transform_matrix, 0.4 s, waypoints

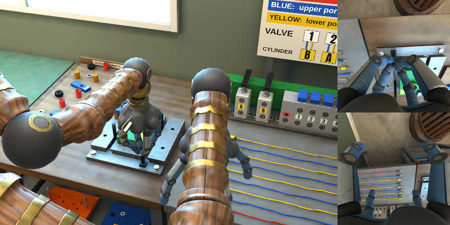R 620 -163 223, 0 0 -100, 0 100 0, 195, tips 0 -110 179, 109 0 179, 0 109 179, -109 0 179. L 547 164 89, -2 0 -100, -100 -5 2, 5, tips 0 12 178, 12 0 178, 0 -13 178, -13 0 178. Base. Camera 328 -757 952, 25 75 -61, 94 -34 -3
right matrix: -1.000 0.000 -0.002 0.620 0.000 1.000 0.001 -0.163 0.002 0.001 -1.000 0.223; gripper: 0.195; thumb: 0.000 -0.110 0.179; index: 0.109 0.000 0.179; middle: 0.000 0.109 0.179; ring: -0.109 0.000 0.179
left matrix: 0.051 -0.999 -0.015 0.547 -0.999 -0.051 0.002 0.164 -0.003 0.015 -1.000 0.089; gripper: 0.005; thumb: 0.000 0.012 0.178; index: 0.012 0.000 0.178; middle: 0.000 -0.013 0.178; ring: -0.013 0.000 0.178
base: 0.000 0.000 0.000

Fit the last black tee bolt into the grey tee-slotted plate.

right matrix: -1.000 0.000 -0.001 0.621 0.000 1.000 0.000 -0.163 0.001 0.000 -1.000 0.223
left matrix: 0.048 -0.996 0.070 0.559 -0.994 -0.041 0.102 0.178 -0.099 -0.075 -0.992 0.088; gripper: 0.000; thumb: 0.000 -0.010 0.163; index: -0.021 0.001 0.153; middle: -0.001 0.021 0.152; ring: 0.022 0.000 0.152
